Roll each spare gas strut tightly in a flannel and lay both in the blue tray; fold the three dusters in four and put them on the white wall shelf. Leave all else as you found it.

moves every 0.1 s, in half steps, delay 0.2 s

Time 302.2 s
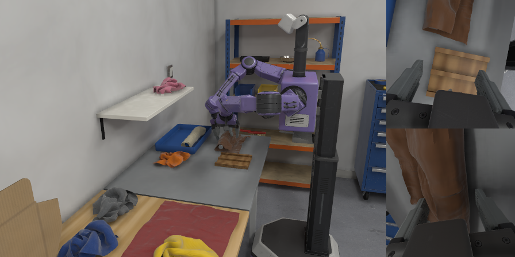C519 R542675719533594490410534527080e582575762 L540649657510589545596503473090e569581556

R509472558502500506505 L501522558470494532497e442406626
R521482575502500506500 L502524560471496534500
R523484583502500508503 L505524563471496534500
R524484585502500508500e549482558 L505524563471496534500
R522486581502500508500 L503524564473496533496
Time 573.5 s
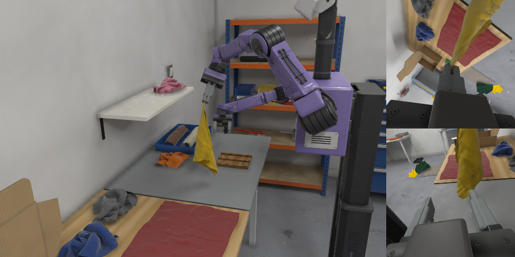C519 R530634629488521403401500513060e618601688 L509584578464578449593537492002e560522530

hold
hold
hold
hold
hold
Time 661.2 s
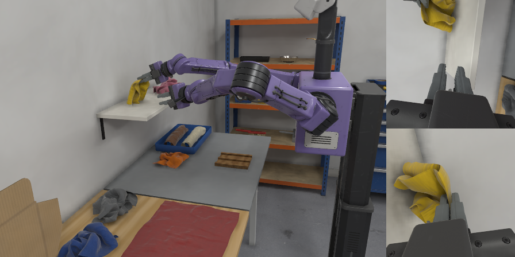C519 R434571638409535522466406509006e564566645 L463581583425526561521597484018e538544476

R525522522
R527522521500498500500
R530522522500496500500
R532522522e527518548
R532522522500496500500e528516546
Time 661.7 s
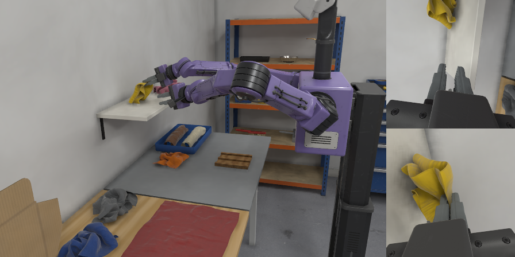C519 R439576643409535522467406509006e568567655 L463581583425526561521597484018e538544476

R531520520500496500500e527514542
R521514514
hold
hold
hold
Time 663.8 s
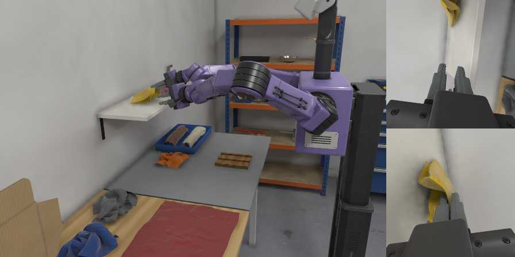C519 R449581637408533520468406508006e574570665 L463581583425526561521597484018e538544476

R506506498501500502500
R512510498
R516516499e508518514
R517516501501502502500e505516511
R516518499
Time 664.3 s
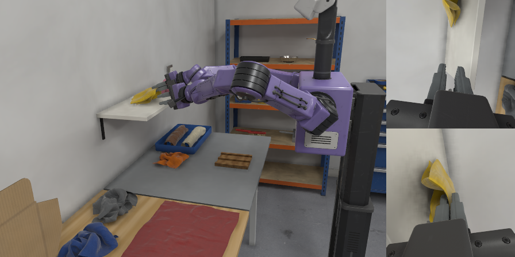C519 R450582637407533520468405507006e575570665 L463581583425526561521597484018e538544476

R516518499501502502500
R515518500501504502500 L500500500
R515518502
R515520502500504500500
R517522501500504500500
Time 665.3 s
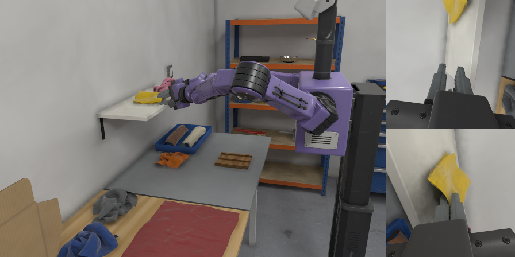C519 R457590637408531524470405509006e578575670 L463581583425526561521597484018e538544476

hold
hold
hold
R498502494500496500500
R496504487500490500500
R495506483500488500500
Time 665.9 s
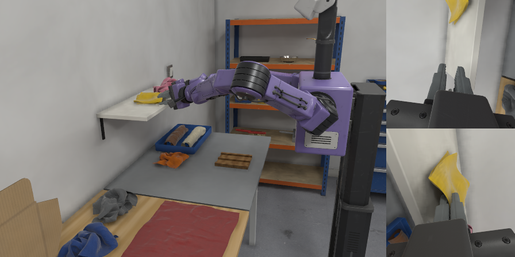C519 R457591637408532524470405509006e578575670 L463581583425526561521597484018e538544476

R494508481500486500500
R496508480500486500500
R496508480500486500500
R496506478501486502500
R493504477501486502500
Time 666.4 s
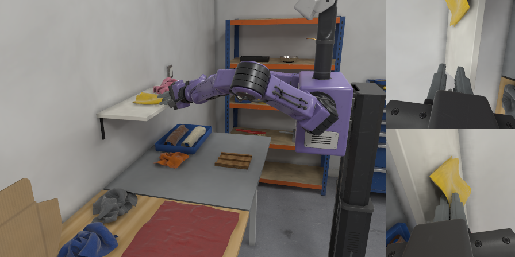C519 R456592634407532517469405506006e578575670 L463581583425526561521597484018e538544476

R493502477500486500500
R492502475500486500500e494506495
R492500475500486500500
R492502475500486500500
R492502475500486500500
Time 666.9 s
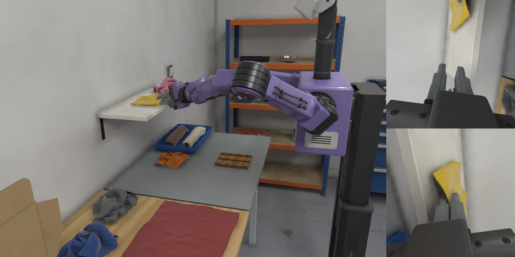C519 R455593629405531507469405503006e578575670 L463581583425526561521597484018e538544476

R495502476500488500500
R497500482
hold
R499500498500498500500
R500500500
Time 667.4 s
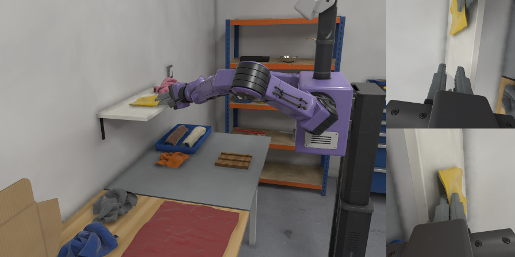C519 R454594624405531499469405500006e577576669 L463581583425526561521597484018e538544476

hold
hold
R497500490500498500500 L502500479500498500500
R494500481500496500500 L503500455500496500500
R494500473 L504500438500494500500
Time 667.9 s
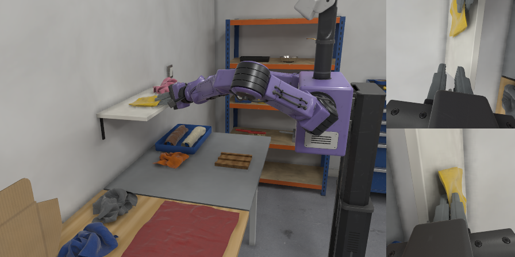C519 R453594624405531498469405500006e577575669 L463581583425526561521597484018e538544476

R493500469501496502500 L502498432500494500500
R493500469501496502500 L502500432500494500500
R492500473500496500500 L503500434500494500500
R492500473500494500500 L504500436500494500500
R491500471 L502500437500494500500
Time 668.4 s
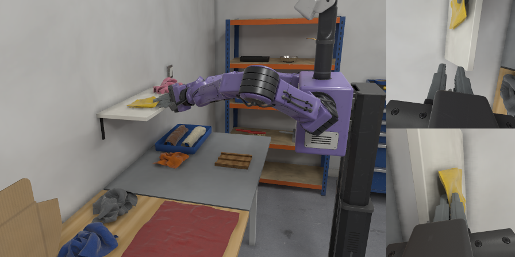C519 R452594619405531495469405499006e575575666 L464581570423526558521597485018e542545467

R491500469500496500500 L500500437500494500500
R492500467 L500502439500494500500
R491500469500498500500e488506483 L500500444500494500500
R491500469e485508479 L500500446500494500500
R491500469500498500500 L499498448500494500500
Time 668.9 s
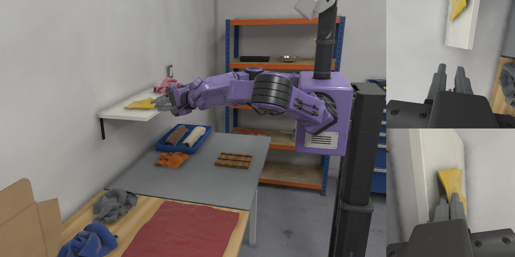C519 R450594612405531493469405498006e573575663 L464582557420526554522597486018e548549457

R490500467 L499498448500494500500
R490500467500498500500 L498502446500494500500
R491500469 L499500448500494500500
R495500476 L500500465
R497500489
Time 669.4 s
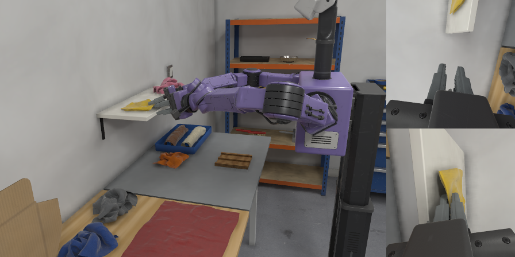C519 R448594606405531492469405498006e569576658 L464581545418526551522597487018e554552449

hold
L500500500
hold
hold
R496500495
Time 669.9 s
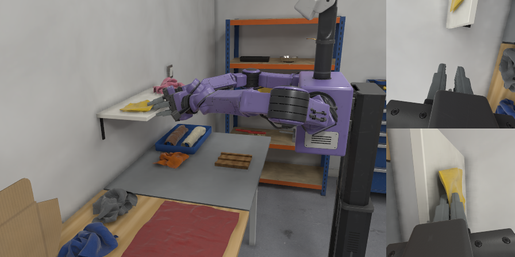C519 R447594604405531491469405498006e568575656 L464581542417526550522597487018e556555446

R495500489500502500500
R493500483
R492500481
R492500481500502500500
R492500481500504500500
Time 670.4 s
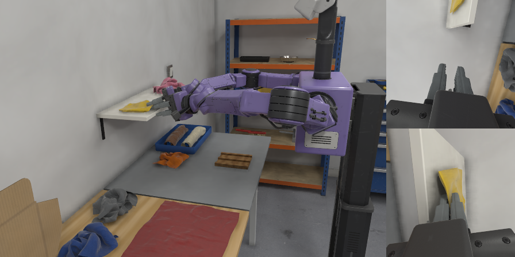C519 R447594602405531492469405498006e567575655 L464581542417526550522597487018e557555446

R493500483
R493500483500504500500
R493500485500508500500
R493500485500512500500
R492500488500516500500e486508467
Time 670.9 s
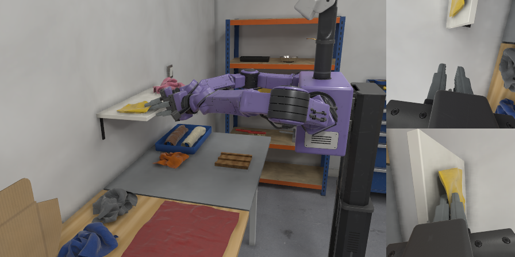C519 R445594598405531495469405499006e565575651 L464581542417526550522597487018e557555446

R492500488500518500500e488510466
R493502490500518500500
R495502489500516500500
R496502493500512500500
hold
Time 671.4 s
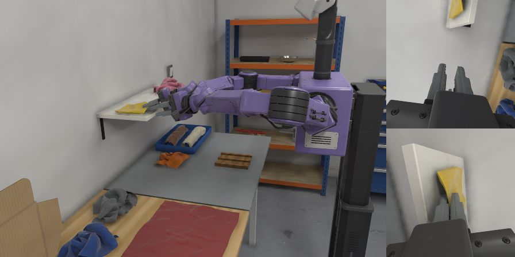C519 R443594596405531506469405503006e563576644 L464581542417526550522597487018e557555446

hold
R499502498
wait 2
R499498498500500500504
R499496498500500500514
R499494498
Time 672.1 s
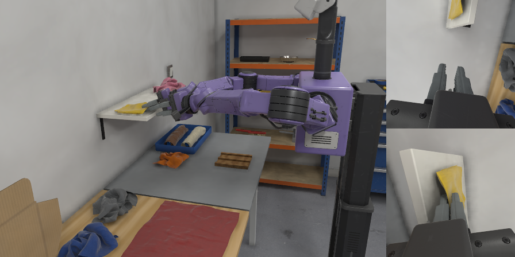C519 R443594595406531510469405504006e562577641 L464581542417526550522597487018e556555446

R503502497
hold
hold
R513502496
R524502495
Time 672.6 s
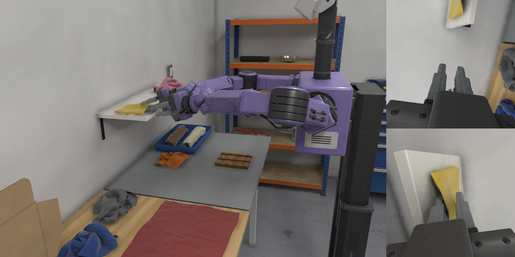C519 R443592595405530510470405503020e561576641 L464582542417526550522597487018e557555446

R532502496
R533502498
R533502498e507508523
R533502498
R533502498
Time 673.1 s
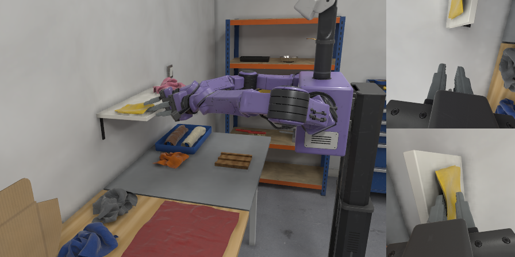C519 R447592594405531510470405503020e562576644 L464581542417526550522597487018e557555446

R535502498
R545500497
R555498496
R563494493
R561492494
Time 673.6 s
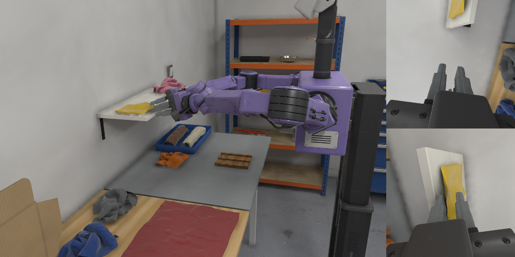C519 R453592594405531510469405504020e564577649 L464581542417526550522597487018e556554446

R543492495e510500520
R523496499e505506511
hold
hold
hold
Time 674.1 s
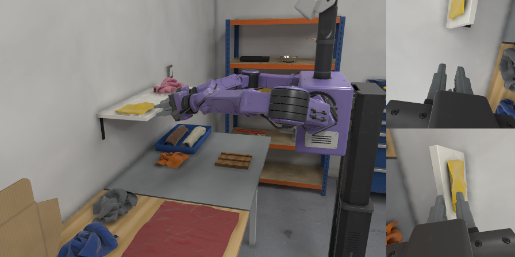C519 R464591593405531510469405504020e567576654 L464581542417526550522597487018e556555446

hold
R527502521499500496503 L511526524499502498504
R553504543500500492506 L521552548496504495508
R575506561499500490500 L529572568495508491500
R582508569498500488504e554498576 L533576576493508492504
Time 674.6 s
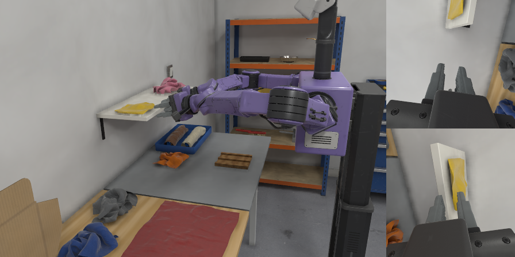C519 R466591594406532510468405504027e567577655 L465584543418527550523596487026e556554446

R582510571498500488500e560500574 L533578576495508491500
R581514567497500489503e566502572 L533580574495508491500
R577520569488502487500e575506574 L528584571495508491500
R576526571477504486503e582508571 L526584573493508492500
R576532577468506485500e590516569 L525586574493508492500
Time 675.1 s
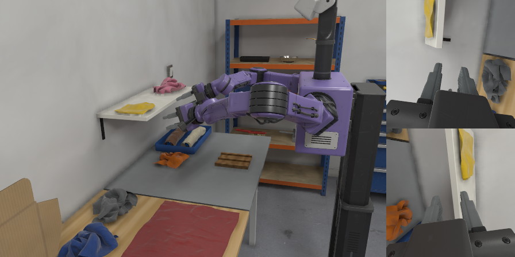C519 R483593608409540509461408505033e579576671 L471600559422534553528594481030e546554455

R576538579464508484503 L523588577493510492500
R574538580464508484500 L521588575493510490500
R573540576464508484503 L520588573493510490500
R573540576462508486500 L520588573493508490500
R573540576462508486503 L522588573493508492500
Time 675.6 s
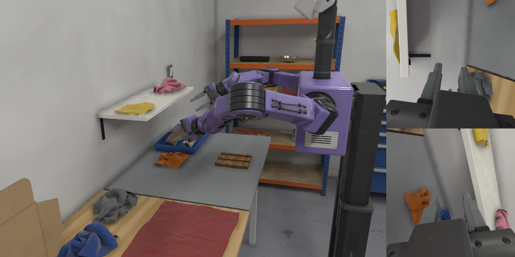C519 R498600624414550503452417527043e598579685 L476618575428541556533591475030e535556470

R570538573462508486500 L522584573493508492500
R566536566464506484500 L519580569491508492500
R556536552462502486500 L515572562494506494500
R548536540461498489500 L511564555496506495500
R538534528460494491500 L508556548496504495500
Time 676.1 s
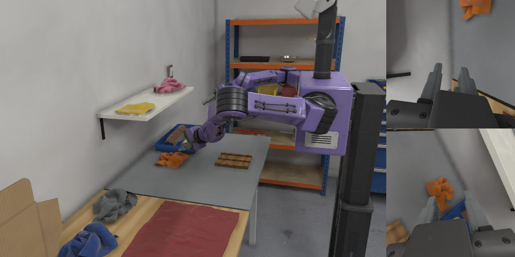C519 R513608639419558492446432551045e623579692 L480636590434549558537587468030e527563487

R532532524458494492500 L507552544
R527530519458494494500 L506550542497502497500
R527530519458494494500 L506550542497502497500
R526530517458492494500 L505548543497504497500
R529528518458492494500 L505546543
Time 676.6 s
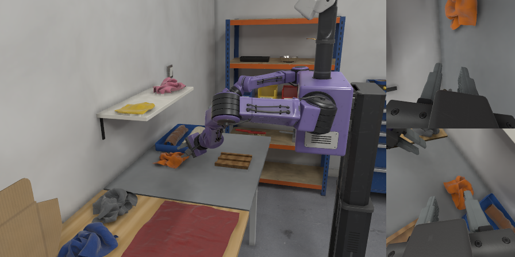C519 R521615645424558472441454566045e639580692 L481648600437552558539585465030e524570499

R529530518458492494500 L505546543497502497500
R527528519460494493500 L505546543497502497500
R527528519460494493500 L505548543497502497500
R526526517458494494500 L506550542497504497500
R528526517458492494500 L505548543
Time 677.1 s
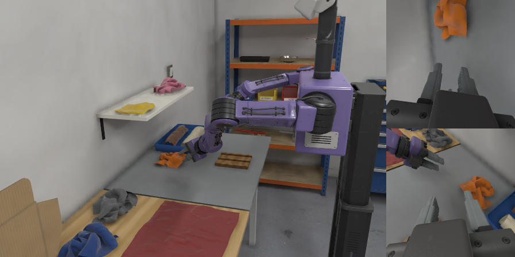C519 R527622649428550452436478573045e647580691 L482658609440555558540583462030e524577510

R526522517461492495500 L506544540497502497500
R518514511472494496500 L504532528
R508506506
R502502499494500500500
hold
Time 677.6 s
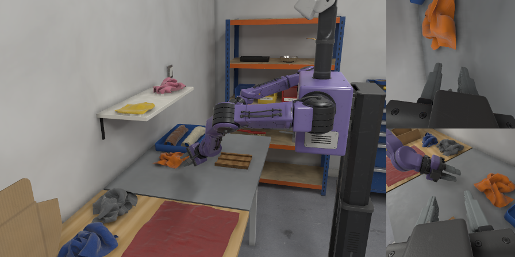C519 R532627653432538437432500573045e649580691 L483667618442557558541582460030e526584520

hold
hold
L497508511500506500504
L494516521502510501508
L492524528502514501500
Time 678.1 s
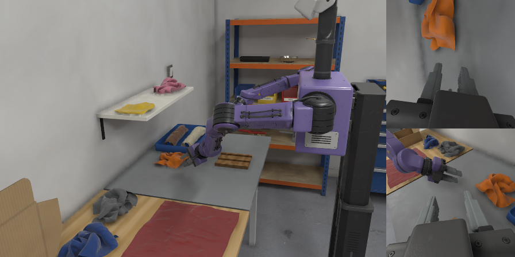C519 R532627652432537437432501573045e649580691 L483668618442557558541582460031e526584521

L492526530502514501504
L491526532501514502500e511542515
L491526534501512502500e513558509
L487522533e516552512
L480518531
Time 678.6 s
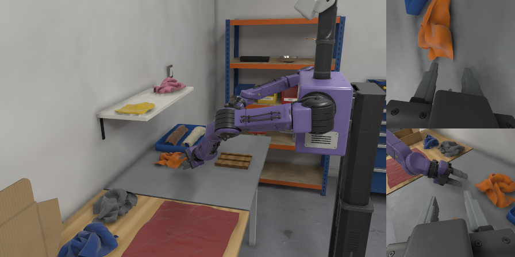C519 R532627652432537437432501573045e649580691 L481673624447556563536583457042e528590524

L474516531502502499500
L474514533
L473510533
L474506533
L474502533
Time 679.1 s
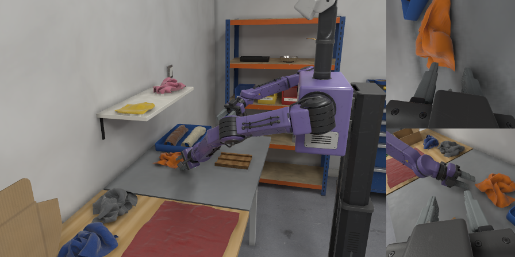C519 R532627652432537437432501573045e649580691 L477676631449556565535583456042e532598530

L476500530500500500493e539520553
L484500524e533520540
L491504513501500502493e523516527
L495508506e517514516
L499510502500500500493e515514514
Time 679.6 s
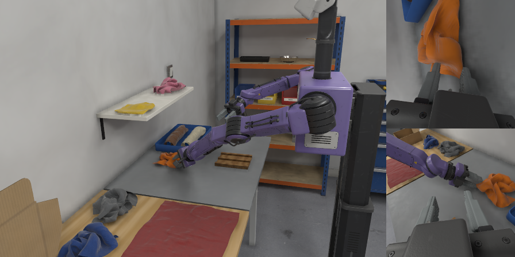C519 R532627652432537437432501573045e649580691 L472677637449556565535583456027e539602541

L498510501e514514510
L498508501500500500493
L500510500
L500510500500500500495
hold
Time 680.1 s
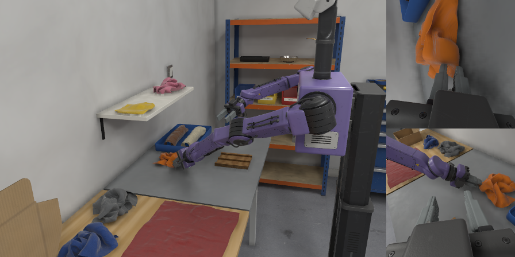C519 R532627652432537437432501573045e649580691 L472679637449556566535583456013e542605544

hold
hold
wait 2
L500500500500500500503
L500500500500500500503
hold
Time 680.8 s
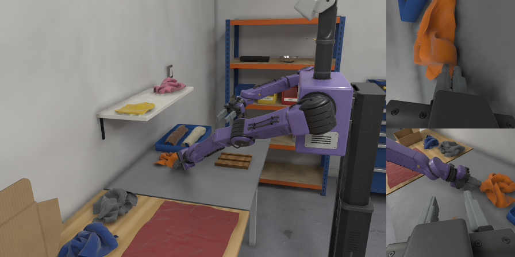C519 R532627652432537437432501573045e649581691 L472680637449556566535583456007e544606545

L500500500500500500496
hold
hold
hold
L500500500500500500497
hold
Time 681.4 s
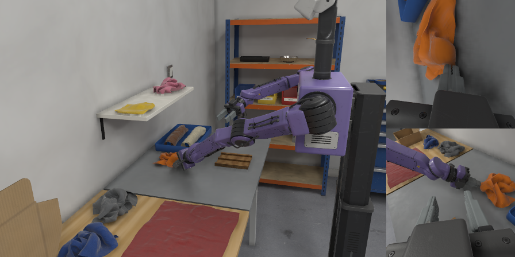C519 R532627652432537437432501573045e649581691 L472680638449556566535583456001e544606545

hold
hold
R496502501503500497500 L508492479498496499508
R490504503506500494500 L518478463494494495500
R486506502508500491500 L525458451494492495511
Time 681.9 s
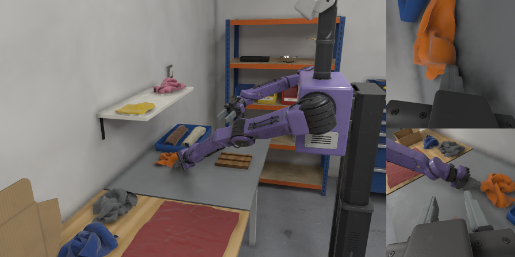C519 R532627652432537437432501573045e649581691 L472680638449556566535583456000e544607545

R482508501510500491500 L529446445494492494500
R480510504511500488500 L533448438492492494507
R476512505511500488500 L535450435491492492500
R470514505513500488500 L535454431492488486505
R461520501519502486500 L534458425494480479500
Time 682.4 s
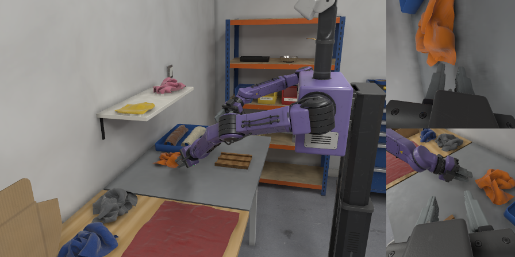C519 R529628653435545439432501573045e646581691 L476674628448560560540580455020e530595529

R450524501523506485500 L531460417493472471504
R444526500525508486500e438510502 L531460415495470468500
R440528502527508486500 L528460414494468466505
R440530502527506486500 L530462414494468466500
R437528500527508486500 L530462414493468464506
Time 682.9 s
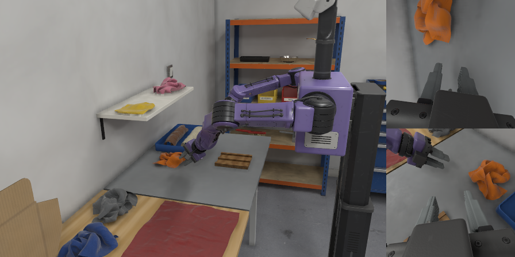C519 R520632654439559447433498574045e635582693 L483664612449570550557571459029e525579516

R439530500527508486500 L532460413495468464500
R439528500527508486500 L531460415495468464505e506446438
R444528500527508486500 L529462418496466466500
R448526499524508489500 L525464423498476467500
R453526497520510492500 L521466431505494469500
